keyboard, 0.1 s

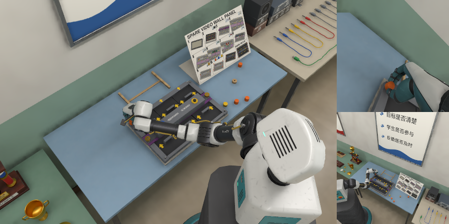R -198 1308 850, 0 100 0, -66 0 75, 15, tips 15 30 124, 23 60 125, 6 59 124, -10 43 56, -22 42 51. Base. Camera 1367, -1 82 57, 100 1 0

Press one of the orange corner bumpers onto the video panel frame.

> r1 x14 thumb -1 -14 7 index 1 7 3 middle 0 5 2
